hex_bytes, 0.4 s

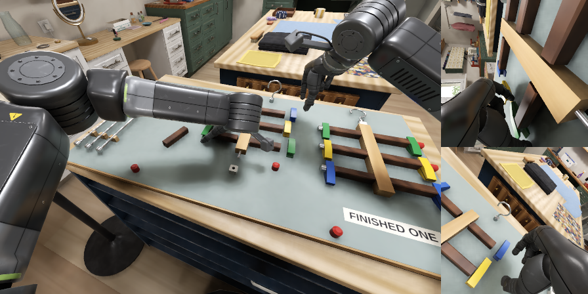R 227 273 438, 0 100 0, 14 0 99, 24, tips 15 19 124, 15 75 125, 6 43 75, -10 40 66, -21 39 59. L -40 361 425, -63 75 21, -31 0 -95, 51, tips 15 -2 125, 15 -92 126, 6 -44 66, -10 -42 58, -22 -41 53. Base. Camera 390, -2 72 70, 100 2 0

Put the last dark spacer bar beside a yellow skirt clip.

800800800800800800BF78008008008008008008008008008008008008008008006CB8226EB74C91873B71080080080080080080080080382E80180883F81281B845800800800
